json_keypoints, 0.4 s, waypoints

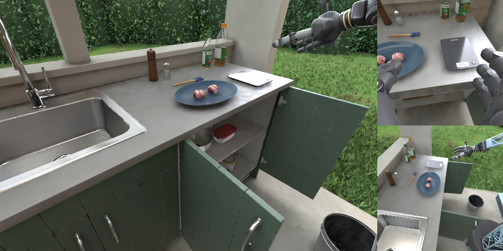R 481 679 635, 12 87 -48, 98 -17 -6, 132, tips 0 -79 176, 30 77 178, 0 77 178, -30 77 178. Camera -371 329 764, 55 63 -55, 76 -65 1
{"arm": {"points": [467.1, 574.4, 693.2, 406.4, 691.2, 639.7, 556.1, 666.0, 631.0], "thumb": [0.0, -78.7, 176.0], "index": [30.3, 76.7, 178.3], "middle": [0.0, 76.7, 178.3], "ring": [-30.3, 76.7, 178.3]}}

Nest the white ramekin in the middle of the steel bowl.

{"arm": {"points": [471.5, 566.2, 583.9, 397.9, 676.2, 532.6, 548.6, 664.6, 516.5], "index": [30.3, 76.6, 178.4], "middle": [0.0, 76.6, 178.4], "ring": [-30.3, 76.6, 178.4]}}
